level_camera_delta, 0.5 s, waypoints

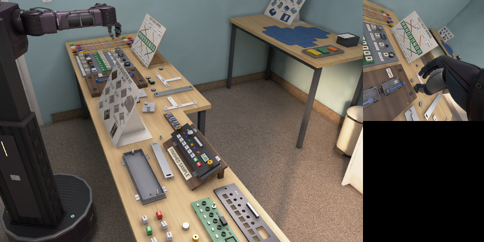R -392 629 1852, 3 100 4, 60 -6 80, 21, tips 13 23 104, 20 56 106, 6 56 105, -8 33 55, -18 33 50. Base. Camera 1707, 0 55 83, 100 0 0

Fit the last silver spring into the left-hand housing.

R500499499500500500501t500500500l500500500 B419444500
